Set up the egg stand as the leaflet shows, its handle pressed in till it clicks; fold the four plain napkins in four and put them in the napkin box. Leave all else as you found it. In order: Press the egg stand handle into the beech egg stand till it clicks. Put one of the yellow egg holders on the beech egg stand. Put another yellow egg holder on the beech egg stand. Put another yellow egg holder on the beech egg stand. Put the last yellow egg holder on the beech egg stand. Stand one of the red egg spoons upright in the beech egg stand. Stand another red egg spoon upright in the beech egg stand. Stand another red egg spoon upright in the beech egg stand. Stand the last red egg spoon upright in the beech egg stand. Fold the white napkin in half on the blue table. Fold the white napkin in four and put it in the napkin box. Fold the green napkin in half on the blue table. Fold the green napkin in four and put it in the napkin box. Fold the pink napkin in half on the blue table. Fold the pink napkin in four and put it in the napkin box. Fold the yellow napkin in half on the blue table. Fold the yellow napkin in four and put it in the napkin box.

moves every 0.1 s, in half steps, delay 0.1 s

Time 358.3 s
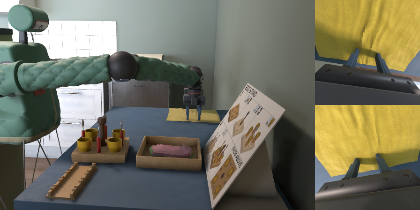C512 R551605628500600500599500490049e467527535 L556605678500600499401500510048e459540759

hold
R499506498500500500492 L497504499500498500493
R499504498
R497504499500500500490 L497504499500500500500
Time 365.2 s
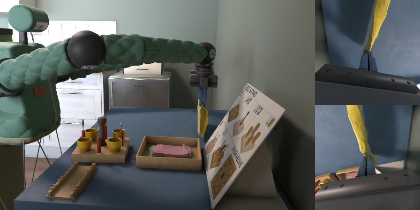C512 R551570555500600499600500490002e445509483 L555571604500600501400500510002e486523709

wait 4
R494500497 L493498499
R489502497 L487500501
R480506497499500498500 L479504500499500498500e499504503
R471508498500500496500 L473506501500500496500
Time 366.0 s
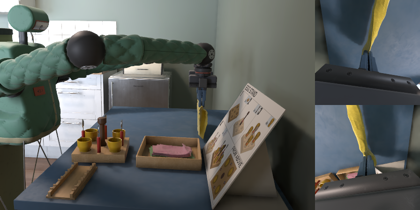C512 R549571555500600499600500490002e444509481 L553572604500600500400500510002e485523711

R464512497500502496500 L464508501499500494500
R461514496500502496500 L460510502499500494500
R461512499499500494500 L459512504499500494500
R458512498501500493500 L459512504501500493500
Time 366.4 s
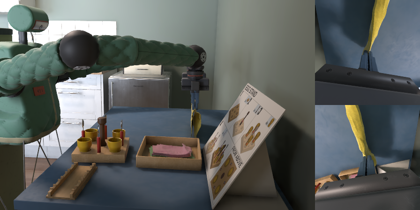C512 R541574555505600499599495490002e440509475 L546574604505600499401505510002e483524717

R459510500501500493500 L459510504501500493500
R459510500498500492500 L460508502501500493500
R459510500498500492500 L461510503500500491500e494504515
R459510500500500491500 L460512506500500491500
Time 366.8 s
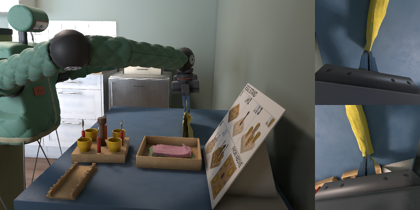C512 R533577555510599499599490490002e436508469 L537577605511599499401511510002e481524722

R460510502500500491500e489504483 L459510504500500491500
R460512502497500490500e491502487 L462512505500500491500
R460514502499500489500e489506483 L462516505499500489500
R462514501499500489500e489508483 L462516505499500489500
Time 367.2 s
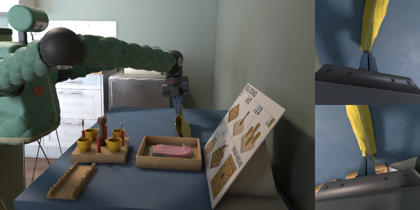C512 R523581556519598498598481490002e431508464 L528581606519598498402519510002e479525727

R462514501499500489500e490508485 L461516503500500488500
R462514502499500489500e491506487 L462514502500500491500
R462518502499500489500 L462516502500500491500
R464518501499500489500 L465518503499500489500
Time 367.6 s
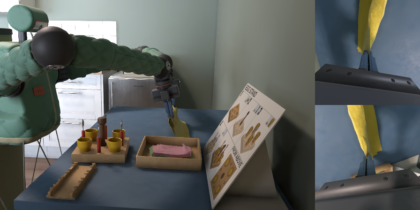C512 R517584557526597497596474490002e427507460 L521584607525597497404526510002e477526731

R464520501499500489500 L465520503500500488500
R464520501499500489500 L465520503500500488500
R465520503499500489500 L465520503499500489500
R465520503499500489500 L465520503499500489500
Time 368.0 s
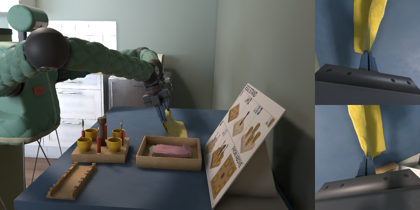C512 R509589557533594496594466491002e424509456 L514589607534594496406534510002e476528734

R465520503499500489500 L465520503499500489500
R465522503499500489500 L467522502500500491500
R465522503499500489500 L467522502500500491500
R467522502499500489500e499512494 L466522505499500489500e501510502
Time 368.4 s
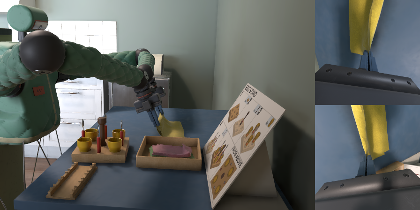C512 R502594558541591495591459491002e422511453 L507594608540591496409541509002e475531735

R467522502500500491500e499512494 L466522505499500489500
R467522502500502491500e501518493 L465522503499500489500
R469522501500502491500e502520495 L470522503500500491500
R473518501500500491500 L476516502501500493500
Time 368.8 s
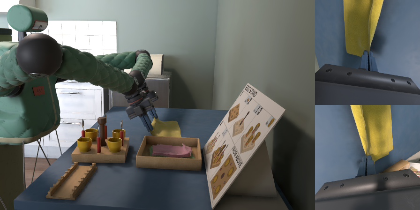C512 R496599559547588495588453491002e421513452 L501600609547588495412548509002e475533736

R480512502 L480510502502500495500
R487506501499500498500 L487506501
R493500499499500498500 L493502499499500498500
hold
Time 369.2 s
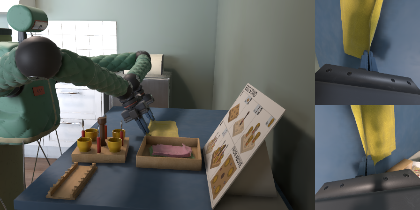C512 R493602559549587495586450491002e421514451 L498602609550587495414550509002e475534736

L498496501
hold
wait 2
R497496499500500500518 L497496499500500500518
R497494499 L496494500
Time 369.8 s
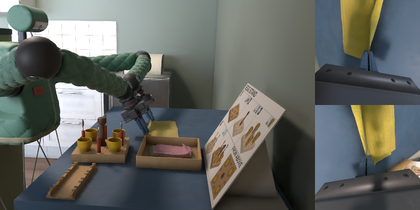C512 R493602559549587495586450491002e421514451 L498602609550587494414550509002e475534736

hold
hold
hold
R497498499
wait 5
R498498501
hold
R498498501
hold
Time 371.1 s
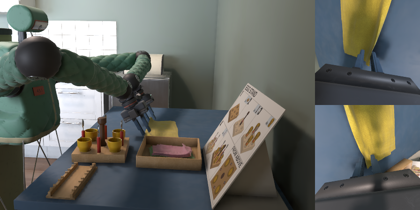C512 R493601559549587495586450491020e421514451 L498601609549587494414550509020e475534736

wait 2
R498496501500500504500 L499496498501500502500
R500498500500500509503 L499496498501500506500
R502498499501500513500 L500496500502498512500
R500498500502500517504 L499496498502498517504
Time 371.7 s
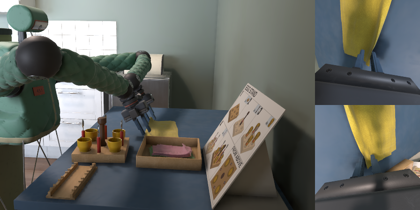C512 R493602559545589495589454491020e422513452 L498601609547588495412547509020e475534736

R498498501503500521500 L496494497503500519500
R496500500502500524500 L495496498502500520506
R491500500503500526500e513500511 L494498501503500521500
R488500500503500526505 L489500501503500521503
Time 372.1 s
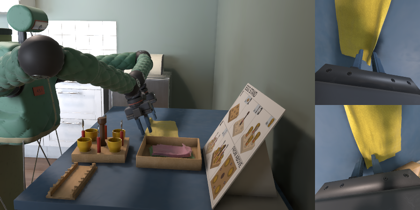C512 R493602559530595496595470491024e423513453 L498601609533594497406534509026e476533735

R488500500503500526500 L487500501501500522500
R487502501502500524500 L487500501502500524500
R485502501503500521500 L485500501503500521500
R484502500502500517500 L484500500503500519500e507504492
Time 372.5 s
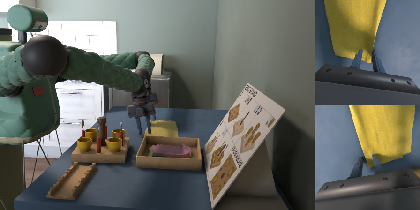C512 R491603559512599498599488490029e425514454 L495601609517599498402517510029e476534735

R484500500502500512500 L482498501501500515500e505502488
R485498501500500509500 L484496500501500511500
R488498502501500506500 L489498501501500506500
R492496502 L493498499500500504500
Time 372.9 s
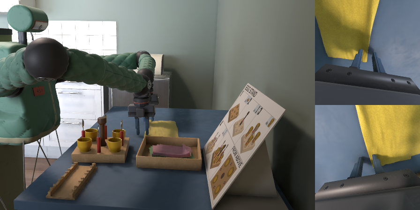C512 R488603560503600499599497490029e425515454 L492602609507600500401507510029e476534734

R495498498 L496498500
hold
R497498499
L497498499
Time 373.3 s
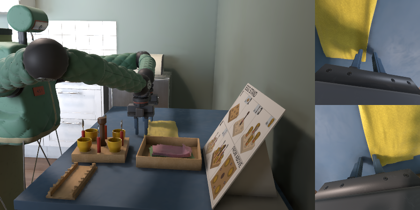C512 R487603560502600500599498490029e425515454 L492602609506600500401506510029e476534734

hold
R498498501498500501503 L497498499500500500503
R498492501 L497492499
R497484499500500500507 L497484499500500500505
R496472500502502499500e499490503 L496470500500498500500
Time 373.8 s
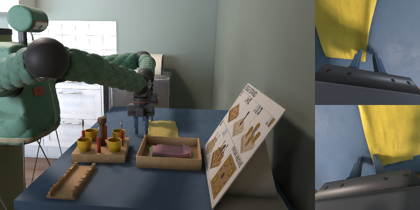C512 R487602560502600499599498490036e425514454 L492601609505600500401505510036e476534734

R496462500500504500500 L493458499500496500500
R503462501500510500500 L491462496499488498500
R513470502499522503504 L492474493499476498504
R521482505499530503500 L492486490497468499500
